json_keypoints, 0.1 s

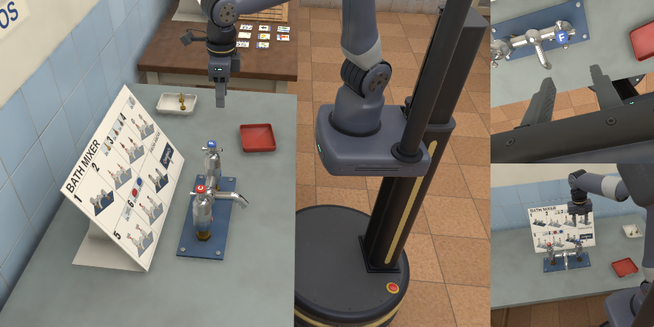R 467 198 1144, 0 0 -100, -7 -100 0, 44. Base. Camera 429 1111 1732, -2 -75 -66, -100 1 2
{"arm": {"points": [466.8, 198.2, 1264.0, 469.5, 230.0, 1144.0, 465.2, 165.9, 1144.1]}, "base": [0.0, 0.0, 0.000]}

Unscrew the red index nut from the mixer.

{"arm": {"points": [466.9, 250.5, 1258.3, 469.5, 282.9, 1138.4, 464.0, 218.9, 1138.2]}}
